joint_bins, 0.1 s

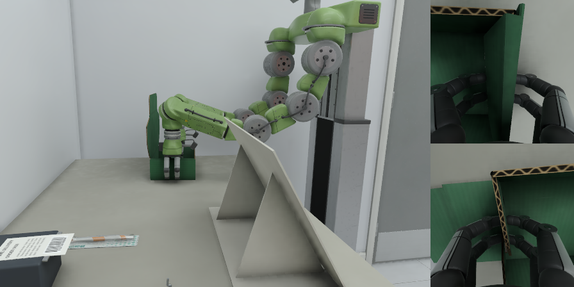R joints -4 2 48 59 127 139 50, 541 -162 7, 2 1 -100, 15 99 1, 0, tips 18 -1 136, 18 13 137, -18 8 137, -18 -6 136. L joints -13 19 30 60 127 139 45, 571 84 7, 0 1 -100, 9 100 1, 35, tips 18 19 131, 18 -32 130, -18 -33 131, -18 15 131. Torso joints 635. Base. Camera 605 1213 364, -16 -97 -20, -99 16 1

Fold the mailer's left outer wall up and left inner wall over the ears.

128 127 130 129 127 129 128 0 128 128 128 128 128 128 128 128 128 128 128 128 128 127 128 128 128 128 128 68 128 128 128 128 128 128 128 128 128 128 128 128 128 128 128 128
